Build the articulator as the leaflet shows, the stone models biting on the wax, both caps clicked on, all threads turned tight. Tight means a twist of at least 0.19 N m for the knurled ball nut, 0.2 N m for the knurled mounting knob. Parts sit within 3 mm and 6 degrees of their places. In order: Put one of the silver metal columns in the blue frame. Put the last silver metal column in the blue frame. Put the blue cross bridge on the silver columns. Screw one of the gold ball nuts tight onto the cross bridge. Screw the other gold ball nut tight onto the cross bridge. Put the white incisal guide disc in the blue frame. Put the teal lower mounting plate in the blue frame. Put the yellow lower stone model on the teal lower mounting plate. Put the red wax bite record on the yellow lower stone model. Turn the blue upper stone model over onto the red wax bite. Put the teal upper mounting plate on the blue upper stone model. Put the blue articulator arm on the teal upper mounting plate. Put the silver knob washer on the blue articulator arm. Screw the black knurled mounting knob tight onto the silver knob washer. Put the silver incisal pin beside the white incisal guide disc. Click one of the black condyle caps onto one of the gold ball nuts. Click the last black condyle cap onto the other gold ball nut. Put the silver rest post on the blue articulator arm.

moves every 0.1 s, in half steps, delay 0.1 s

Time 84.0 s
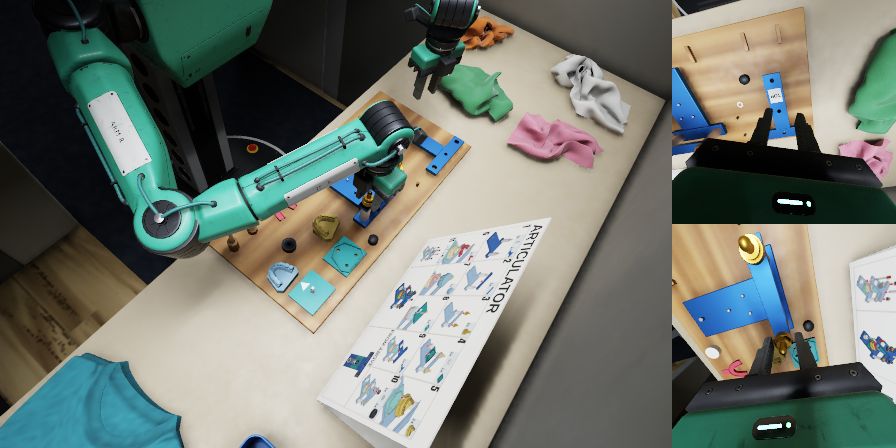C561 R529682362500600500569500428032e445647327 L564670432501600500587499549033e572615525

R498500501499434498500
R498500501499406498500e501478494
R498500501500396500500
R497500500500394500500
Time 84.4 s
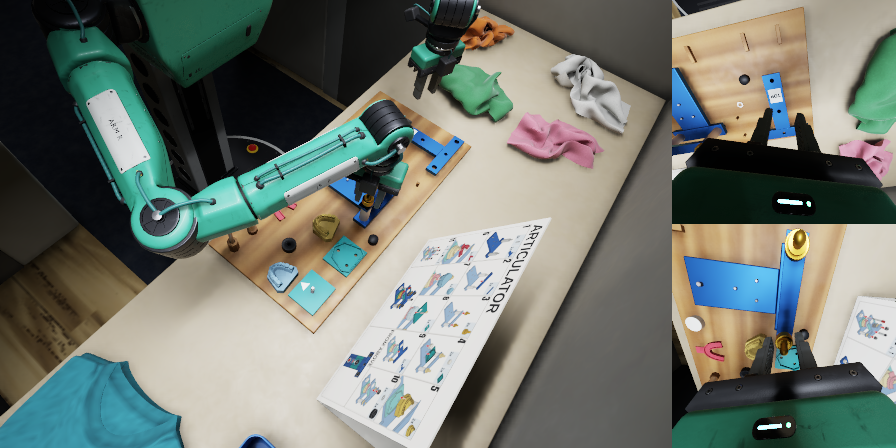C561 R529682362500600500596500471032e445645326 L564670432501600500587499549033e572615525

R497502500500394500500
R498500501500394500500
R498500501500396500500e503480497
R498502501500394500500
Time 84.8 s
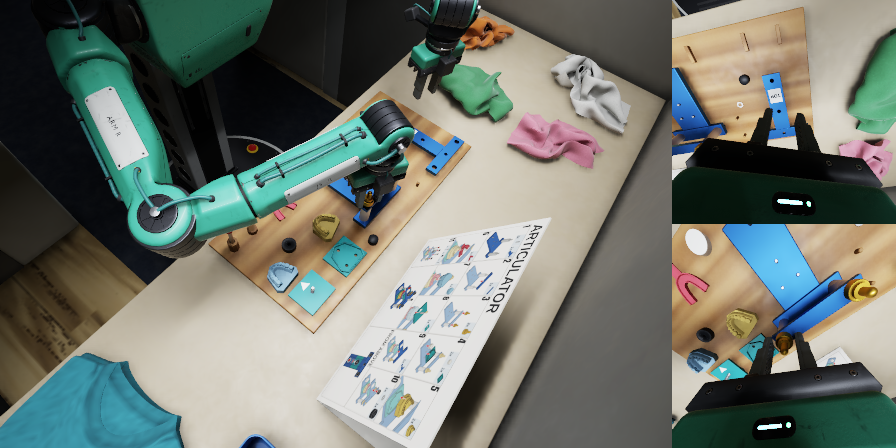C561 R529682362500600500588500547032e445643325 L564670432501600500587499549033e572615525

R499500498499394498500
R497500500499396498500
R497500500500396500500
R497502500500394500500e500484497
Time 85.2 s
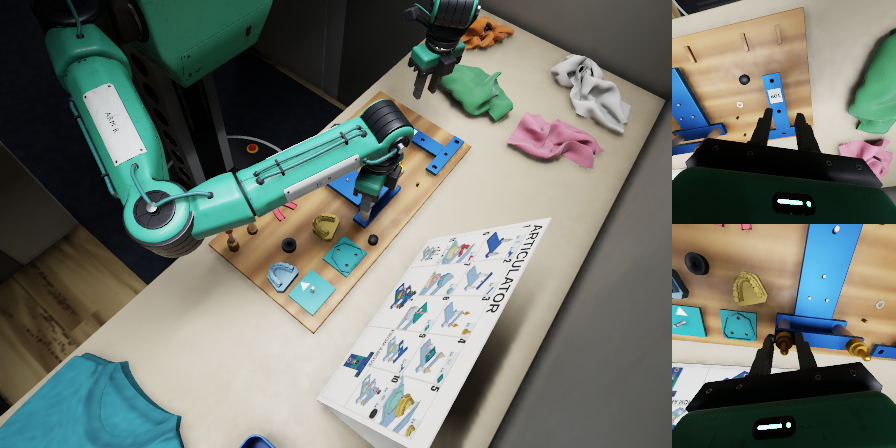C561 R529682362500600500529500596032e444640325 L564670432501600500587499549033e572615525

R498502501500394500500
R498500501498394501500
R498500501500394500500
R497502500500396500500
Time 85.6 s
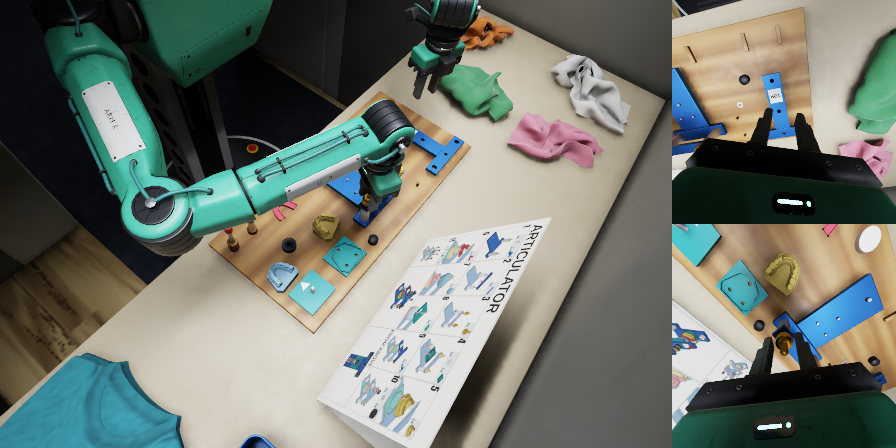C561 R529682362499600500453500588032e445637324 L564670432501600500587499549033e572615525

R497502500499396498500e502486499
R497500500499394498500
R497500500500394500500
R498502501500394500500
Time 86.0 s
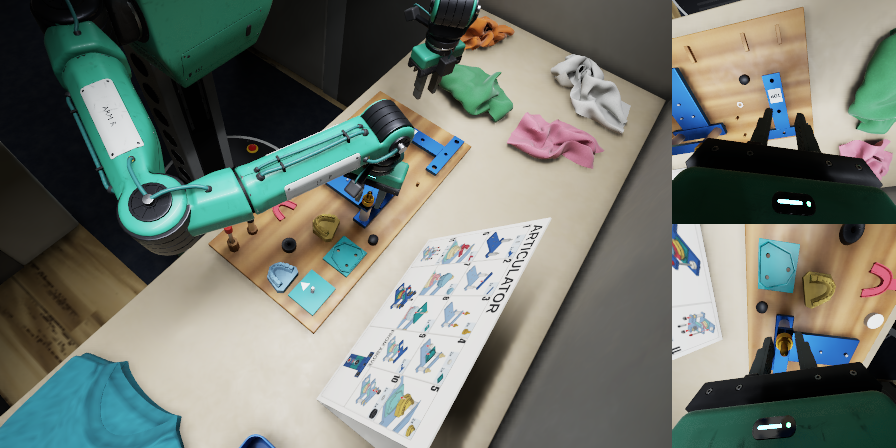C561 R529682362500600500404500529032e444635324 L564670432501600500587499549033e572615525

R498500501500396500500e503490500
R498500501500396500500
R498500501500394500500
R498502501499394498500e503490500
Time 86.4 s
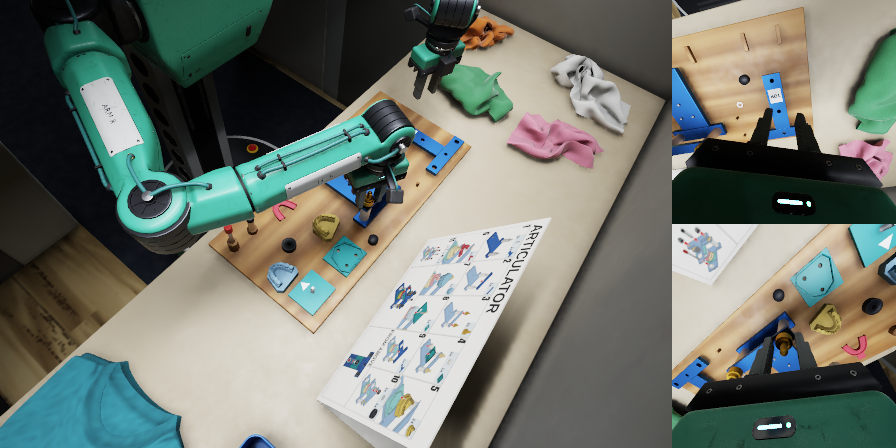C561 R529682362499600500412499453032e445634324 L564670432501600500587499549033e572615525

R497500500499394498500
R497500500500396500500
R498500501500394500500
R498502501500416500500
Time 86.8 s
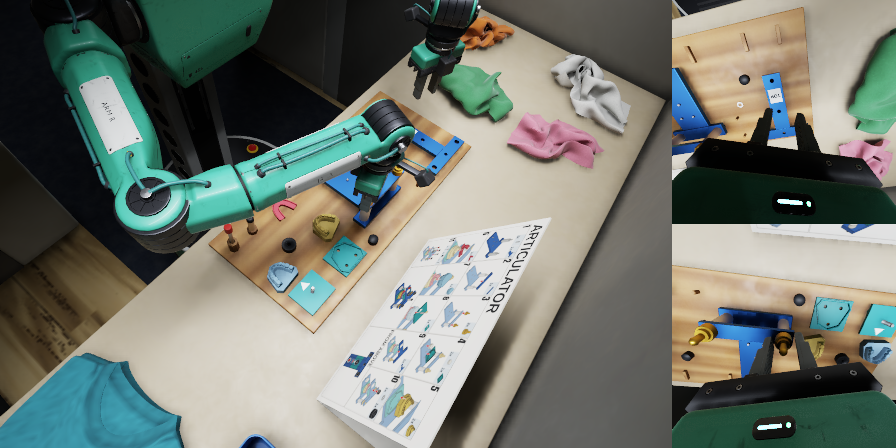C561 R529682362499600499471499404032e444632323 L564670432501600500587499549033e572615525

R497502500500460500500
hold
hold
R498500501502500499468
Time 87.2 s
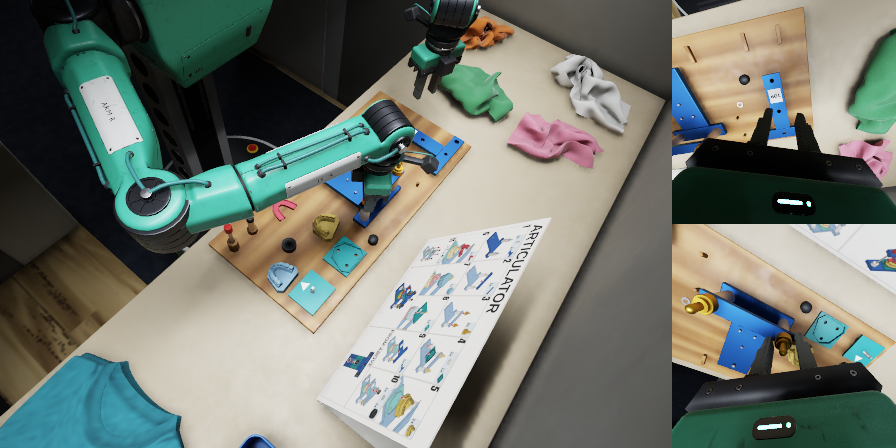C561 R529682362499600499498499400032e444632323 L564670432501600500587499549033e572615525

hold
R497500500500500500500
hold
R497500500500508500500e504494502
R497502500500524500500e504494502
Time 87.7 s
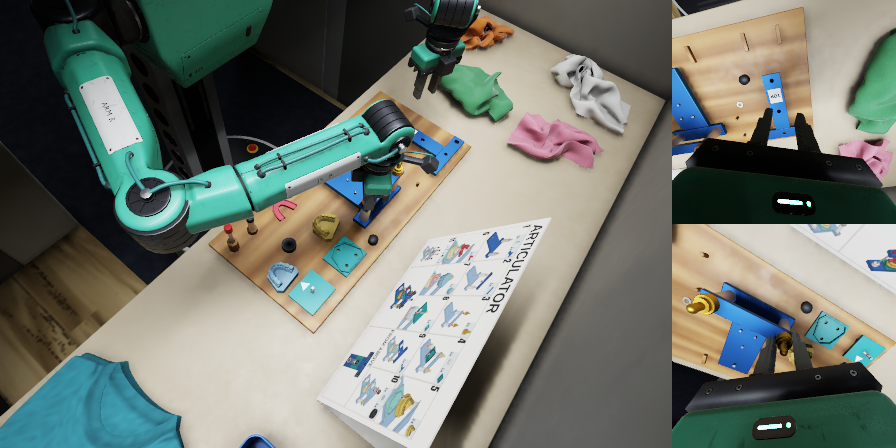C561 R529682362500600500498500400024e444632323 L564670432501600500587499549033e572615525

R497502500500550500500
R497502500500582500500
R497502500500602500500
R497502500500610500500e505506503
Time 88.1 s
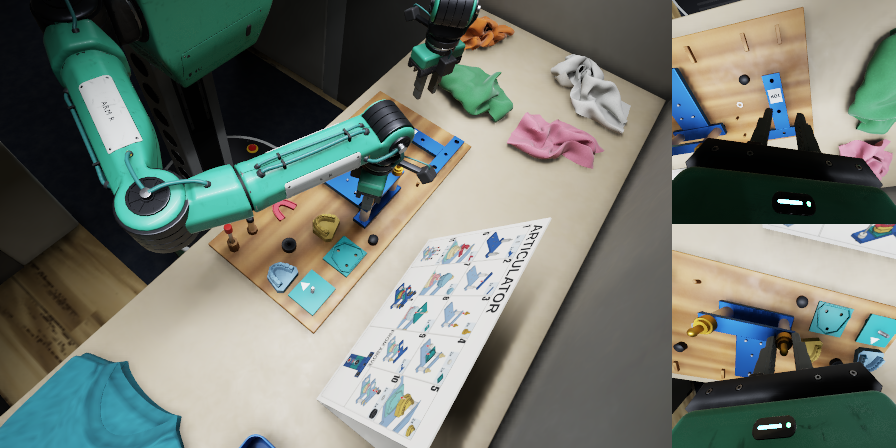C561 R529682362500600500463500407024e444632323 L564670432501600500587499549033e572615525

R497502500500612500500
R497502500500612500500
R497502500500612500500e505504503
R497502500500610500500
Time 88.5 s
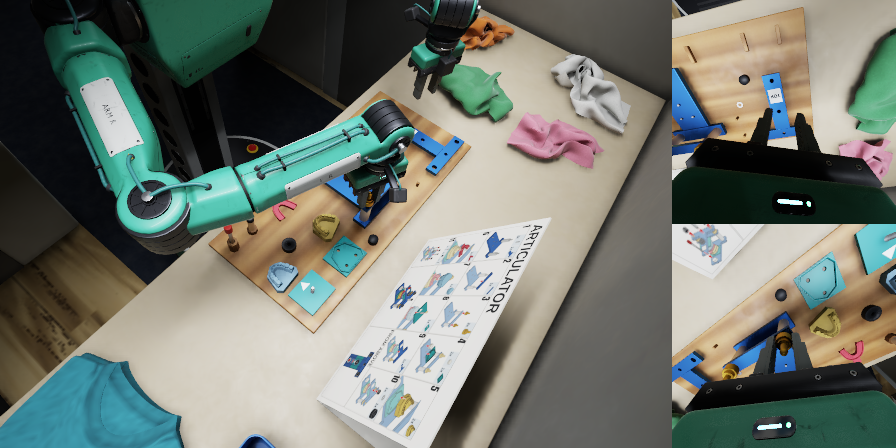C561 R529682362500600499406499465024e444634324 L564670432501600500587499549033e572615525

R497502500500612500500
R497502500500612500500
R497502500500612500500e501506502
R497502500502610499500
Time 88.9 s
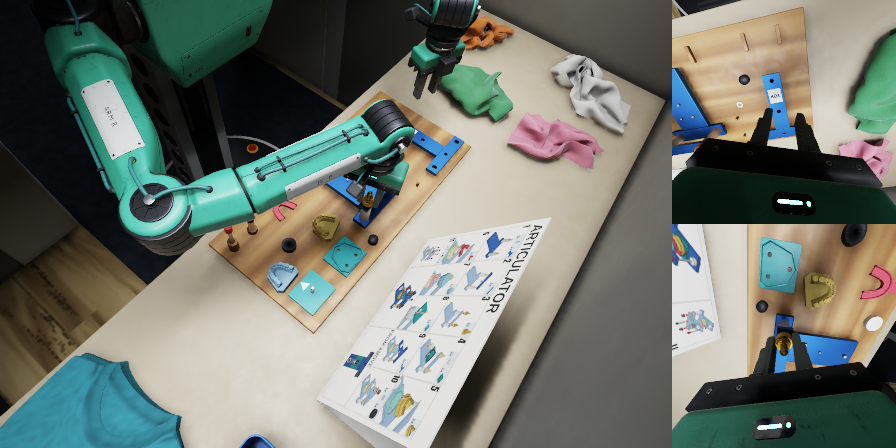C561 R529682362499600499406500535024e445636324 L564670432501600500587499549033e572615525

R497502500500612500500
R497502500500612500500
R497502500500610500500e503508503
R497502500500612500500
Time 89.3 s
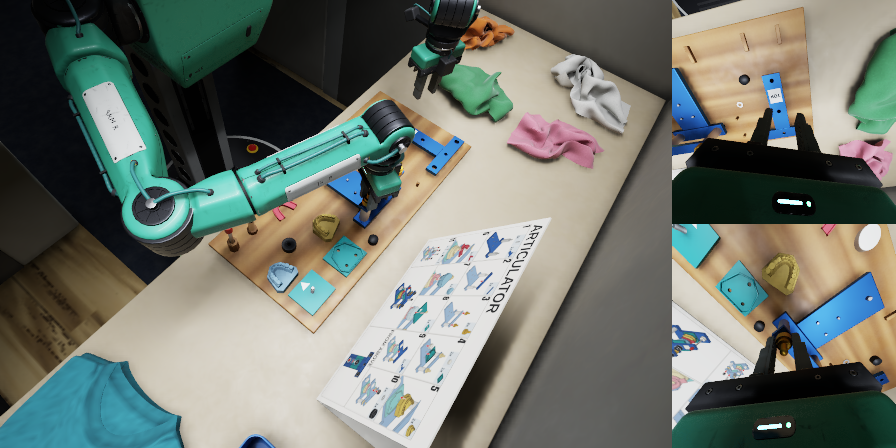C561 R529682362499600499463500593024e445638324 L564670432501600500587499549033e572615525

R497502500500612500500
R497502500500612500500e503508503
R497500500500610500500
R497500500500610500500
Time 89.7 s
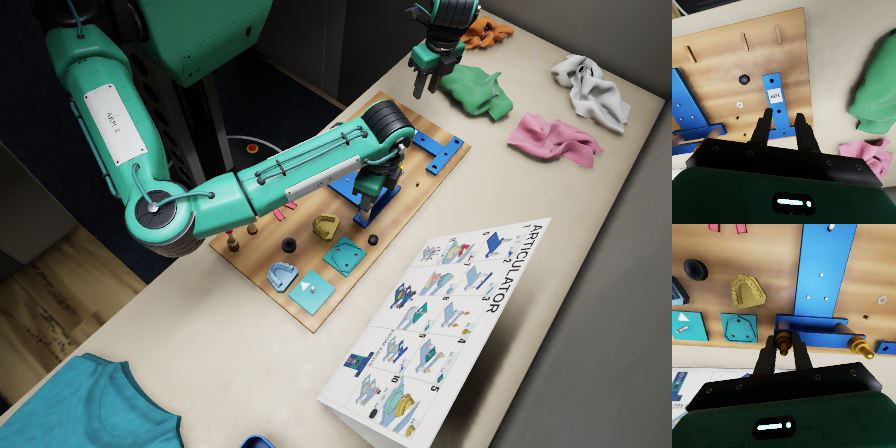C561 R529682362499600500552501585024e445640325 L564670432501600500587499549033e572615525

R497500500500610500500
R497500500500610500500e504510505
R497500500500612500500
R497500500500612500500
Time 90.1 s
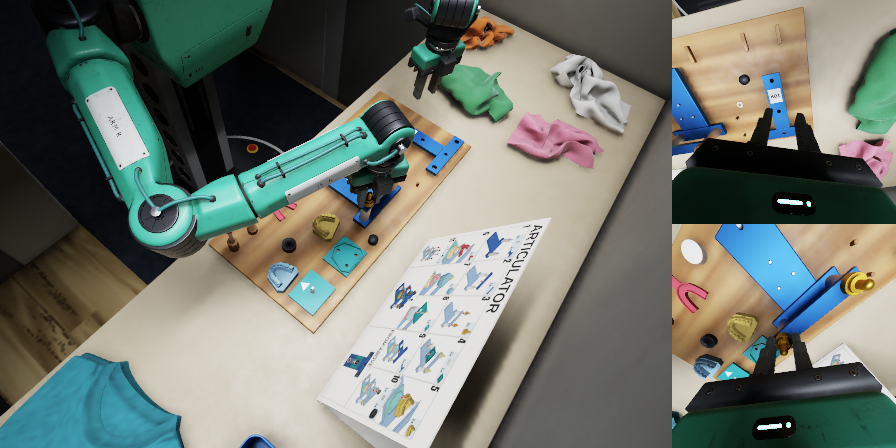C561 R529682362499600500595501530024e445643326 L564670432501600500587499549033e572615525

R497500500500612500500e504512505
R497500500500612500500
R497500500500588500500
R497500500500542500500
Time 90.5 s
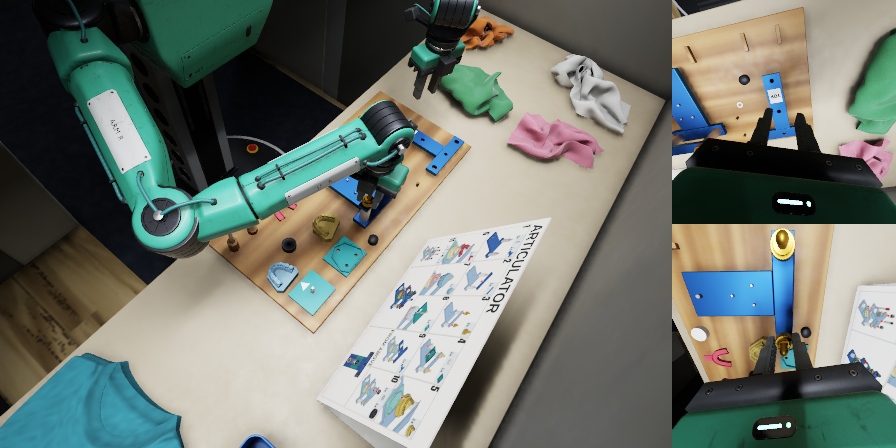C561 R529682362499600500581500441024e445646326 L564670432501600500587499549033e572615525

hold
hold
R497500500500500500510
R497500500500500500508
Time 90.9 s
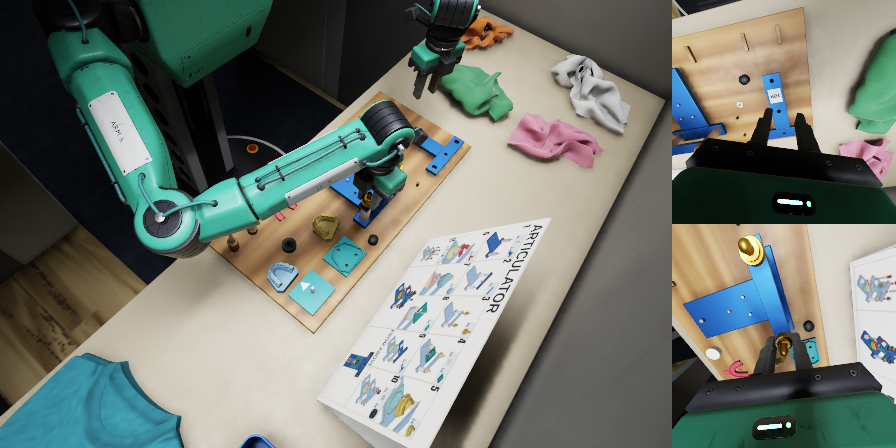C561 R529682362499600500569500427024e445647327 L564670432501600500587499549033e572615525

hold
hold
R498502501500494500500
R498502501499456498500
